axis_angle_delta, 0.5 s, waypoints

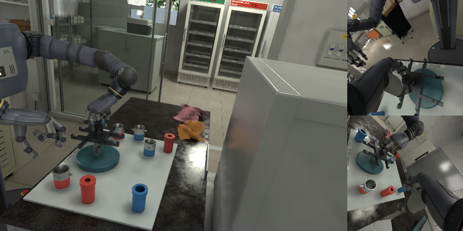R 525 -270 227, 34 6 -94, 53 81 24, 47, tips 15 16 124, 23 77 125, 6 77 125, -10 40 66, -21 40 59. L 527 -3 172, 0 0 -100, 68 73 0, 33, tips 17 -21 125, 24 -70 126, 5 -69 125, -10 -42 56, -22 -42 51. Camera 935 -724 599, -16 90 -40, 97 23 13

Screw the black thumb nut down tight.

right position: 0.0 0.1 0.0; thumb: 0.0 0.0 0.0; index: 0.0 0.0 0.0; middle: -0.1 0.0 0.0; ring: 0.0 0.0 0.0; little: -0.1 0.0 0.0
left position: 0.0 0.1 0.0; rotation: 0.00 0.00 1.00 49.0; gripper: 4.3; thumb: -0.2 0.3 -0.1; index: 0.0 -0.5 0.0; middle: 0.0 -0.6 0.0; ring: 0.0 0.2 0.8; little: 0.0 0.2 0.6
